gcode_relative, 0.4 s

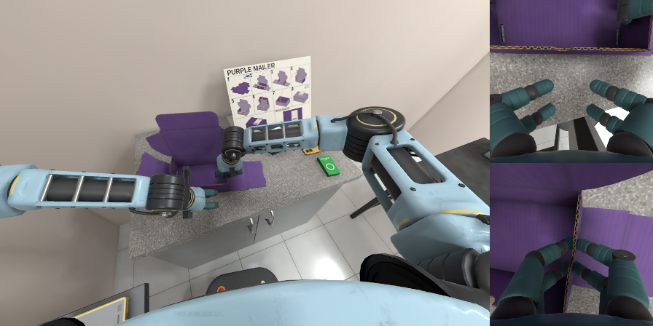R 497 -4 36, 25 15 -96, 7 -99 -13, 0, tips 19 -1 128, 19 12 126, -19 7 124, -19 -7 124. L 373 96 56, 31 -9 -95, -7 -99 8, 41, tips 19 29 113, 19 -28 113, -19 -29 113, -19 28 113. Base. Camera 128 -13 562, 60 -10 -79, -16 -99 0

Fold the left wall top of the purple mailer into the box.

T1 G91 G1 X-0.2 Y1.4 Z0.1
T2 G91 G1 X-3.3 Y90.4 Z16.2 A-14.0 B5.5 C-4.2 S40.8
T2 M100 (thumb) 0.0 -1.1 0.9
